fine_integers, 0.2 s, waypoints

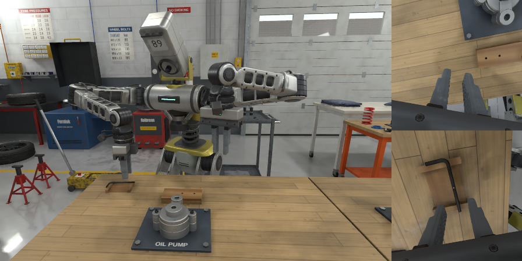R 390 -5 54, 0 0 -100, -87 -49 0, 33. L 360 350 192, 0 0 -100, 0 -100 0, 20. Base. Camera 911 562 404, -85 -45 -26, -47 88 -1
38950,-516,5361,-27063,15920,-12,3322,36009,34983,19231,-31406,-59,-30,1956,0,0,0

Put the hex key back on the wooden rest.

38869,-573,9261,-27063,15920,-13,3822,36008,34978,19229,-31405,-60,-32,1956,-1,1,0
